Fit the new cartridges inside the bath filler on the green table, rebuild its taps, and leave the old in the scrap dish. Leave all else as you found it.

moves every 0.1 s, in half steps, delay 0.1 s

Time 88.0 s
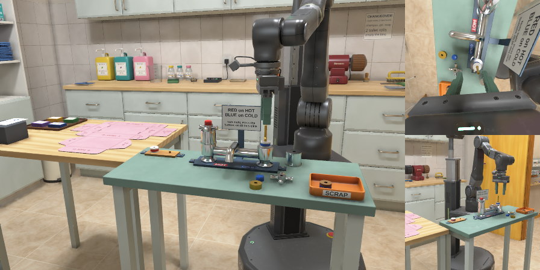C516 R540550465500600500504500600046e594460534

R472550421500458500500
R473566425500458500500
R477572436500458500500
R481570447498458501500
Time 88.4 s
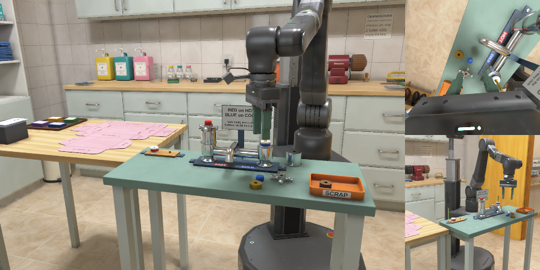C516 R534561447500600501469500595046e584468513

R488562460498458501500
R491554469498458501500
R493546479498460501500
R496536489500462500500
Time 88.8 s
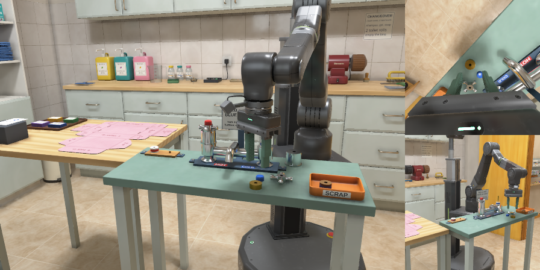C516 R531574438500600500441500581046e580474503

R498524494500476500500
R502514499
R503506501
hold
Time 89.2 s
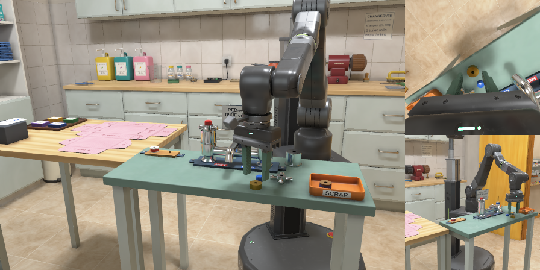C516 R530579437501600500430500572046e579476501

R501498502
hold
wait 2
R501496504
hold
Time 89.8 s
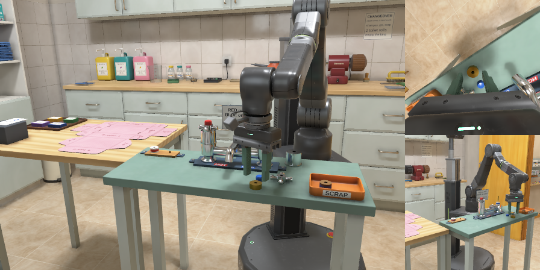C516 R530580437501600500430500572046e579476501

hold
hold
R503514503
R503528503
R503530503
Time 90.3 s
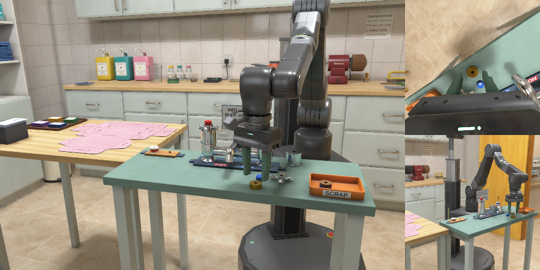C516 R530582437501600500430500572046e579477500

R501520502498500501473
R501512502
hold
hold
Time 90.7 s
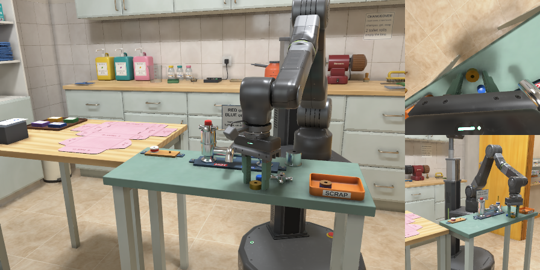C516 R530586437500600500430501572038e578478499

hold
hold
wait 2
R503484501500456500500
R504468505500410500500
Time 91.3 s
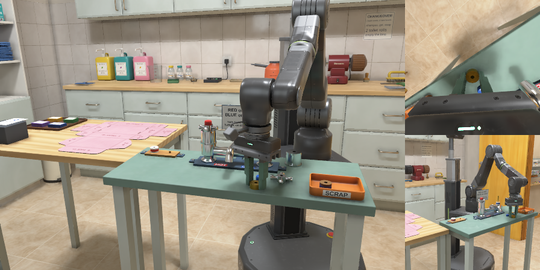C516 R530586437501600500428500570029e578477499

R507450521500392500500
R513438538500394500500
R518430551500394500500
R520428557500392500500
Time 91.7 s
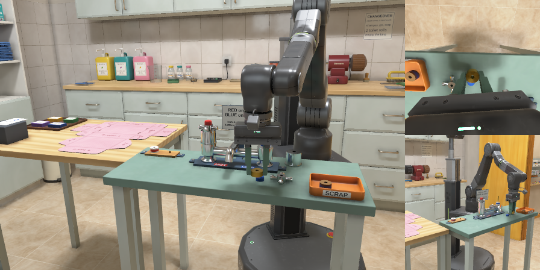C516 R532575442501600500400501499029e582471509

R521428558500392500500
R521428560500392500500
R521434560500392500500
R521440558500392500500
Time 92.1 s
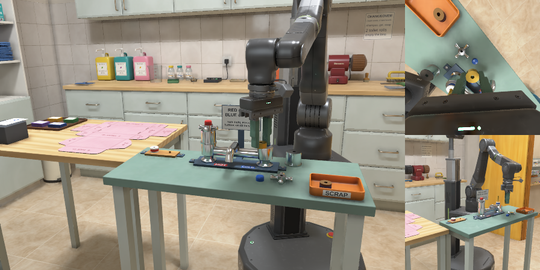C516 R536562453500600500424500435029e587465520

R519450553500392500500
R518458551500392500500
R516476545500392500500
R517492541500392500500
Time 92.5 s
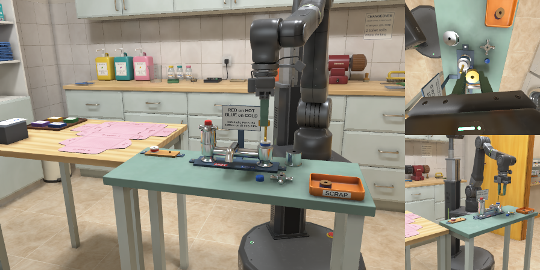C516 R540550466500600500503500400029e594460535

R511510526500392500500
R507522513500400500500
R501524504500436500500
R500516500
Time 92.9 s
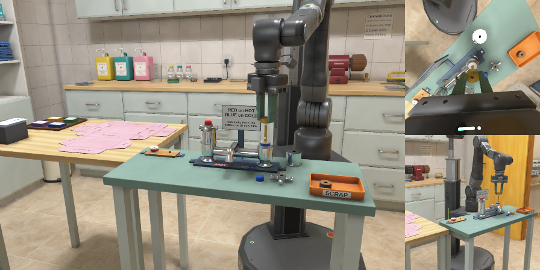C516 R542553470500600500569500428029e595459537

hold
R503502501500500500500
hold
hold
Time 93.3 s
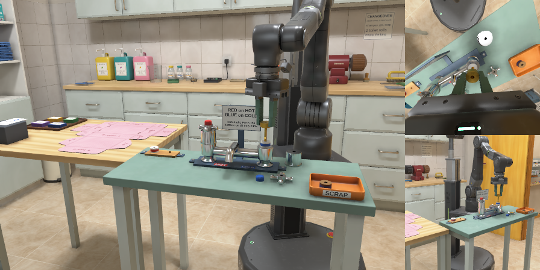C516 R542555470500600500572500431029e595459536

hold
hold
hold
R500498500
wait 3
R503514501
R503528501
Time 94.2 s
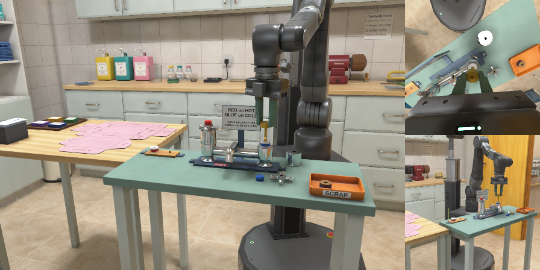C516 R542555470500600500572500431029e595459536

R503538501
R500538500
R500530500
R501518502500508500500
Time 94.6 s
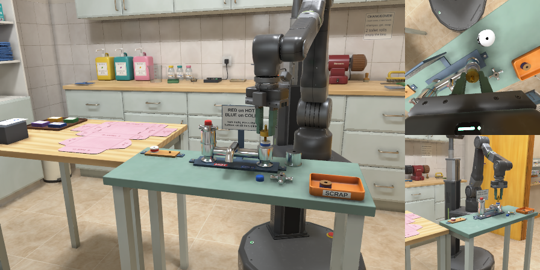C516 R542563470500600500572500431029e593460532

R503508501500548500500
R501504502501594502500
R501504502501616502500
R501504502500620500500
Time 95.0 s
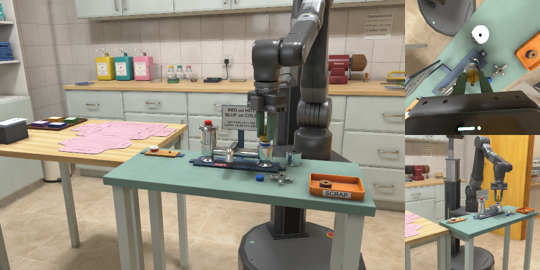C516 R542564470500600500535500406029e593460532

R501504502500622500500
R501504502500622500500
R503504501500622500500
R503504501502622499500
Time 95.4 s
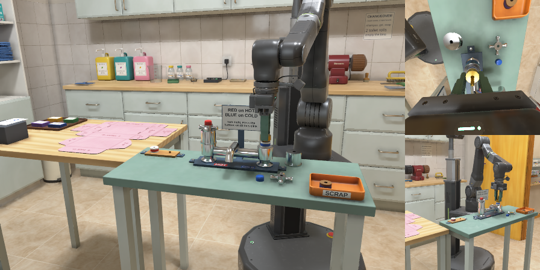C516 R542564470500600500450500413029e593460532

R503504501502622499500
R503504501500622500500
R503504501500622500500
R503504501502622499500
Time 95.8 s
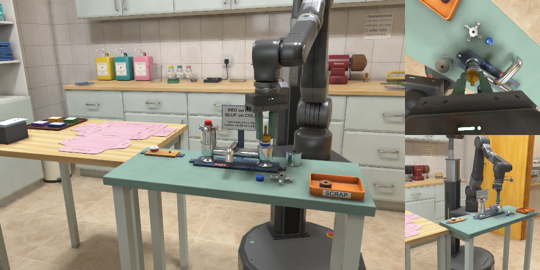C516 R542564470500600500401500484029e593460533

R503504501502622499500
R503504501500622500500
R503504501500622500500
R503504501500622500500
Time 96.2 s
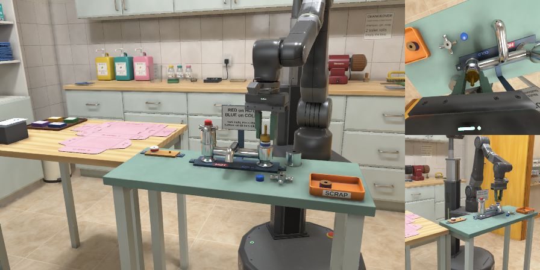C516 R542565470500600500425500567029e593460532

R503504501500622500500
R503504501499622498500
R503504501500622500500
R503504501500622500500
